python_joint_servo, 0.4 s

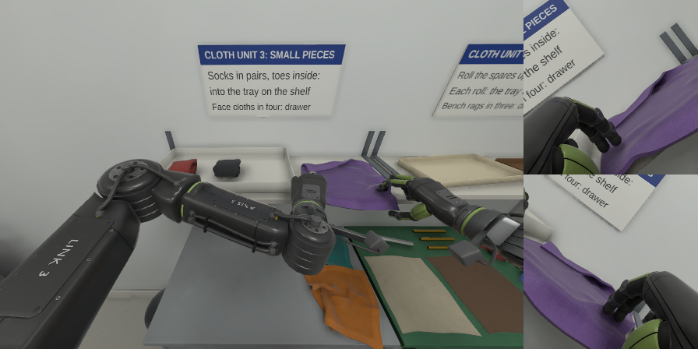R joints 90 101 -88 132 40 -19 52, 460 -334 1161, 65 18 -74, 71 20 67, 50, tips 15 15 124, 23 79 126, 6 79 125, -10 40 66, -21 39 59. L joints 99 3 -95 113 18 -94 98, 473 -137 1166, 65 -17 -74, -72 19 -67, 35, tips 15 -22 124, 24 -71 125, 6 -73 125, -10 -40 66, -21 -39 60. Torso joints 471. Base. Head 0 32. Camera 112 -3 1461, 85 0 -53, 0 -100 0
right.servo_j([1.577, 1.761, -1.544, 2.298, 0.697, -0.336, 0.913])
right.gripper.move(0.050)
right.move_thumb(0.015, 0.015, 0.124)
right.move_index(0.023, 0.079, 0.126)
right.move_middle(0.006, 0.079, 0.125)
right.move_ring(-0.010, 0.040, 0.066)
right.move_little(-0.021, 0.039, 0.059)
left.servo_j([1.728, 0.045, -1.650, 1.979, 0.315, -1.634, 1.716])
left.gripper.move(0.035)
left.move_thumb(0.015, -0.022, 0.124)
left.move_index(0.024, -0.071, 0.125)
left.move_middle(0.006, -0.073, 0.125)
left.move_ring(-0.010, -0.040, 0.066)
left.move_little(-0.021, -0.039, 0.060)
torso.move(0.471)
base.move(0.000, 0.000, 0.000)
head.move(0.000, 0.559)

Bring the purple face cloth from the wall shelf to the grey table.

right.servo_j([1.564, 1.775, -1.518, 2.305, 0.741, -0.337, 0.880])
right.gripper.move(0.037)
right.move_thumb(0.015, 0.020, 0.124)
right.move_index(0.023, 0.075, 0.126)
right.move_middle(0.006, 0.075, 0.125)
right.move_ring(-0.009, 0.040, 0.066)
right.move_little(-0.021, 0.039, 0.060)
left.servo_j([1.734, 0.057, -1.638, 1.997, 0.323, -1.623, 1.705])
left.gripper.move(0.027)
left.move_thumb(0.015, -0.027, 0.124)
left.move_index(0.024, -0.066, 0.125)
left.move_middle(0.006, -0.068, 0.125)
left.move_ring(-0.011, -0.040, 0.066)
left.move_little(-0.021, -0.039, 0.059)
